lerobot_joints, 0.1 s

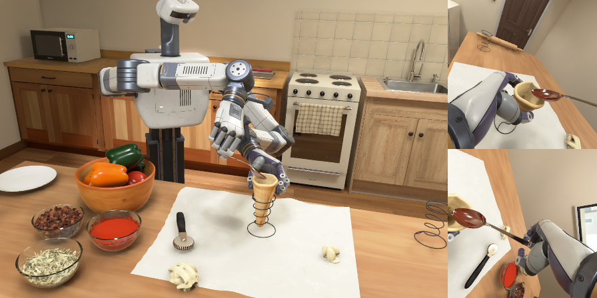R joints 104 -3 -95 52 -119 96 -131, 685 -24 242, -8 -46 -88, 99 -13 -2, 2, tips 18 34 106, 18 60 108, 6 44 74, -10 40 66, -22 39 60. L joints 44 28 -49 105 -7 -72 133, 687 116 136, 75 -51 -42, -57 -82 0, 59, tips 15 -10 124, 24 -83 126, 6 -83 125, -10 -41 63, -21 -39 57. Torso joints 716. Base. Camera 1497 -317 609, -87 33 -37, 34 94 3
{"right_j1.pos": 104.3, "right_j2.pos": -3.3, "right_j3.pos": -95.4, "right_j4.pos": 52.2, "right_j5.pos": -118.9, "right_j6.pos": 96.4, "right_j7.pos": -131.1, "right_grip.pos": 2, "right_thumb_x.pos": 17.7, "right_thumb_y.pos": 34.3, "right_thumb_z.pos": 106.4, "right_index_x.pos": 18.1, "right_index_y.pos": 59.7, "right_index_z.pos": 108.1, "right_middle_x.pos": 6.2, "right_middle_y.pos": 43.6, "right_middle_z.pos": 74.4, "right_ring_x.pos": -10.0, "right_ring_y.pos": 39.8, "right_ring_z.pos": 66.4, "right_little_x.pos": -21.6, "right_little_y.pos": 38.9, "right_little_z.pos": 59.5, "left_j1.pos": 43.6, "left_j2.pos": 28.3, "left_j3.pos": -49.0, "left_j4.pos": 105.4, "left_j5.pos": -6.6, "left_j6.pos": -71.8, "left_j7.pos": 133.1, "left_grip.pos": 61, "left_thumb_x.pos": 14.8, "left_thumb_y.pos": -9.7, "left_thumb_z.pos": 124.4, "left_index_x.pos": 23.6, "left_index_y.pos": -83.5, "left_index_z.pos": 125.6, "left_middle_x.pos": 6.1, "left_middle_y.pos": -83.2, "left_middle_z.pos": 125.0, "left_ring_x.pos": -9.7, "left_ring_y.pos": -40.9, "left_ring_z.pos": 62.6, "left_little_x.pos": -21.0, "left_little_y.pos": -39.4, "left_little_z.pos": 56.7, "t1.pos": 715.6, "forward.pos": 0.0, "left.pos": 0.0, "turn_left.pos": 0.0}

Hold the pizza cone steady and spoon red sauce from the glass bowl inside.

{"right_j1.pos": 102.9, "right_j2.pos": 5.4, "right_j3.pos": -91.5, "right_j4.pos": 61.3, "right_j5.pos": -116.7, "right_j6.pos": 93.0, "right_j7.pos": -126.1, "right_grip.pos": 2, "right_thumb_x.pos": 17.8, "right_thumb_y.pos": 34.0, "right_thumb_z.pos": 106.6, "right_index_x.pos": 18.1, "right_index_y.pos": 58.2, "right_index_z.pos": 106.7, "right_middle_x.pos": 6.1, "right_middle_y.pos": 42.8, "right_middle_z.pos": 74.5, "right_ring_x.pos": -10.1, "right_ring_y.pos": 40.0, "right_ring_z.pos": 65.6, "right_little_x.pos": -21.3, "right_little_y.pos": 38.9, "right_little_z.pos": 60.1, "left_j1.pos": 43.6, "left_j2.pos": 28.3, "left_j3.pos": -49.0, "left_j4.pos": 105.5, "left_j5.pos": -6.6, "left_j6.pos": -71.9, "left_j7.pos": 133.1, "left_grip.pos": 45, "left_thumb_x.pos": 15.8, "left_thumb_y.pos": -12.7, "left_thumb_z.pos": 124.4, "left_index_x.pos": 23.4, "left_index_y.pos": -80.6, "left_index_z.pos": 125.5, "left_middle_x.pos": 6.1, "left_middle_y.pos": -83.4, "left_middle_z.pos": 125.0, "left_ring_x.pos": -9.7, "left_ring_y.pos": -41.0, "left_ring_z.pos": 62.6, "left_little_x.pos": -20.6, "left_little_y.pos": -39.4, "left_little_z.pos": 56.8, "t1.pos": 715.6, "forward.pos": 0.0, "left.pos": 0.0, "turn_left.pos": 0.0}
